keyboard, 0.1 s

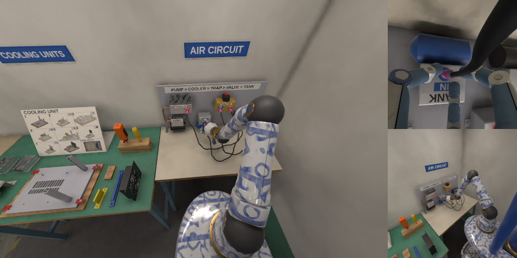R 76 640 648, -31 48 82, -91 -39 -12, 26, tips 0 -25 146, 16 11 144, -14 12 145. Base. Camera 735, 0 72 69, 100 0 0

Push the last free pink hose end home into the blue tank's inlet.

> i4 e2 z6 middle -1 0 0
